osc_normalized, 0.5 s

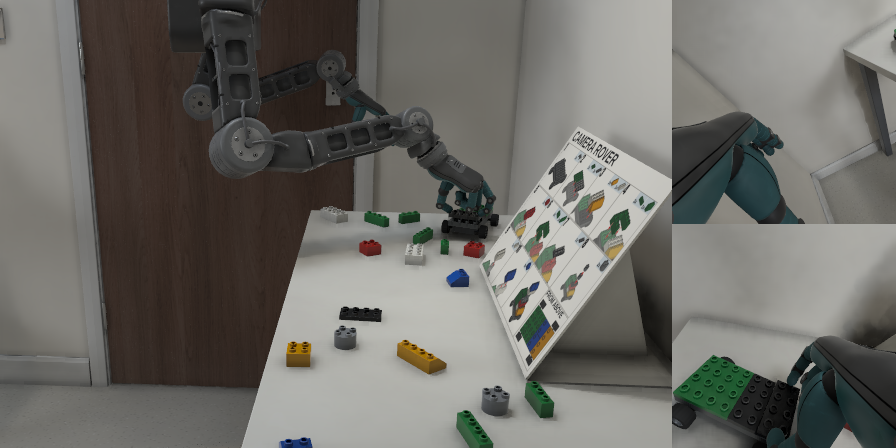R 515 -213 48, 14 24 -96, 88 -48 1, 35, tips 15 12 113, 16 81 114, 6 44 66, -10 42 59. L 361 232 121, 1 0 -100, -100 0 -1, 96, tips 15 12 123, 21 -106 124, 4 -106 125, -13 -107 122. Base. Camera 158 -1616 449, 6 96 -29, 100 -6 1

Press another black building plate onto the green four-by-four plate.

[0.004, 0.007, -0.033, -0.006, -0.011, 0.014, 0.58, 0.000, 0.000, 0.000, 0.000, 0.000, 0.000, 0.000, 0.000, 0.000, 0.000, 0.000, 0.000, 0.000, 0.000, 0.000, 0.000, 0.000, 0.000, -1.00, 0.000, 0.000, 0.000, 0.000, 0.000, 0.000, 0.000, 0.000, 0.000, 0.000, 0.000, 0.000, 0.000, 0.000, 0.000]
